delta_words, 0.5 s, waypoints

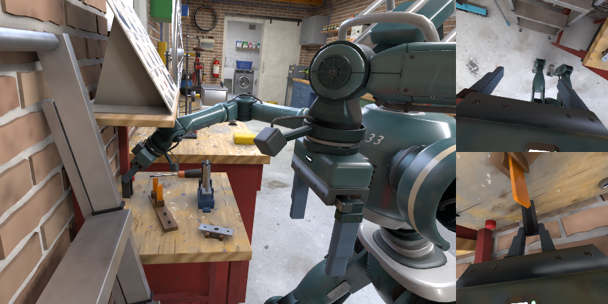R -284 374 823, -64 76 4, -6 0 -100, 27. L 129 217 329, 0 100 0, -13 0 99, 110. Base. Camera 444, 2 32 95, 100 -6 0

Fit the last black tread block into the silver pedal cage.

R right 10 up 10 near 15 tipnear 2 cw 4 tipleft 3 close 2 L up 1 tipaway 0 B500500500
